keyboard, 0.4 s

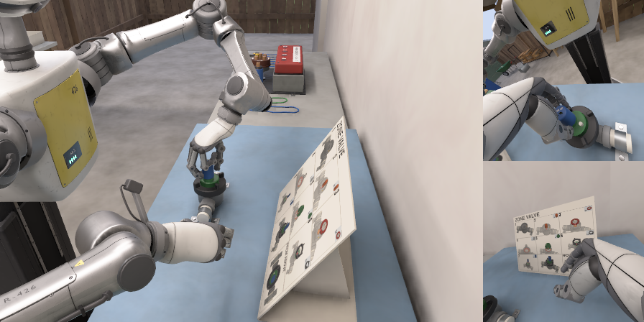R -67 486 527, 14 64 75, 98 0 -19, 16, tips 15 28 134, 17 74 135, 7 47 80, -11 44 71. L -103 519 813, -1 100 3, 82 -1 57, 38, tips 14 -24 134, 26 -78 136, 6 -78 135, -11 -44 71. Base. Camera 637, -1 52 85, 100 2 0

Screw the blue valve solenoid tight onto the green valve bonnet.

L> a1 r1 w1 q28 x12 thumb 1 -5 0 index 0 9 0 middle 0 6 0
